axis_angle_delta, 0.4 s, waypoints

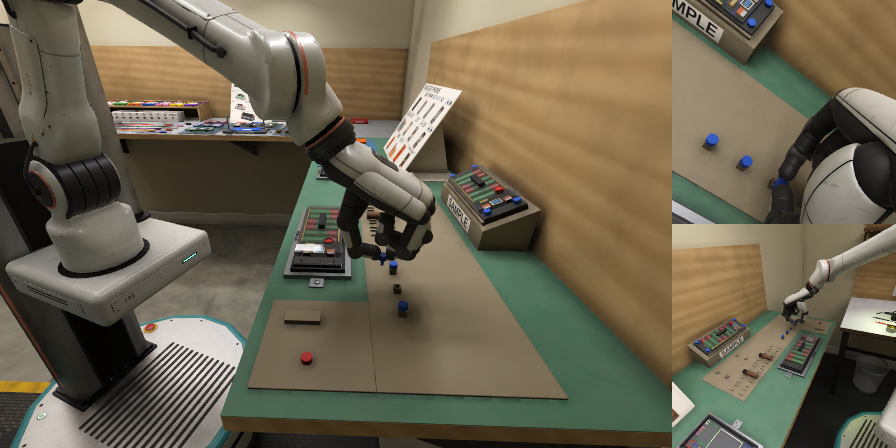R 676 48 876, 0 0 -100, 94 34 0, 0, tips 24 51 154, 26 79 156, 9 63 89, -14 60 80, -31 59 73. Base. Camera 749 -343 1143, -32 83 -46, 93 37 1

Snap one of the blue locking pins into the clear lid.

position: -7.9 0.9 -1.2; rotation: -0.13 0.24 0.96 1.5; thumb: 0.1 1.1 -0.5; index: 0.2 -1.1 -0.5; middle: 0.0 -0.1 0.0; ring: 0.0 0.0 0.0; little: 0.1 0.0 0.1
base: 0.0 0.0 0.0
